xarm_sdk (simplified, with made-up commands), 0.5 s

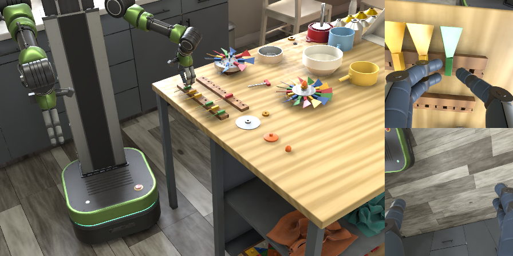R 659 -172 1046, 0 0 -100, 100 0 0, 126, tips 0 -75 146, 12 74 147, -12 74 147. L 226 417 856, 3 1 -100, -98 -19 -3, 20, tips 0 19 145, 12 -18 147, -12 -18 147. Base. Camera 1911 -129 1810, -78 26 -56, 35 93 -6
right.set_servo_cartesian([659.2, -172.0, 1045.8, -179.8, 0.0, 90.0])
right.set_gripper_position(850)
right.move_thumb(0.0, -74.8, 145.6)
right.move_index(11.5, 73.6, 146.7)
right.move_middle(-11.5, 73.6, 146.7)
left.set_servo_cartesian([226.0, 416.8, 855.5, -178.1, 0.1, -78.9])
left.set_gripper_position(132)
left.move_thumb(0.0, 18.9, 145.2)
left.move_index(11.5, -17.8, 146.8)
left.move_middle(-11.5, -17.8, 146.6)
base.move(0.0, 0.0, 0.0)

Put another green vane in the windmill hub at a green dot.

right.set_servo_cartesian([659.3, -171.8, 1045.9, -179.8, 0.1, 90.0])
left.set_servo_cartesian([227.1, 418.3, 837.1, -178.3, -0.2, -78.5])
left.set_gripper_position(135)
left.move_thumb(0.0, 18.7, 145.2)
left.move_index(11.5, -18.2, 146.9)
base.move(0.0, 0.1, 0.0)
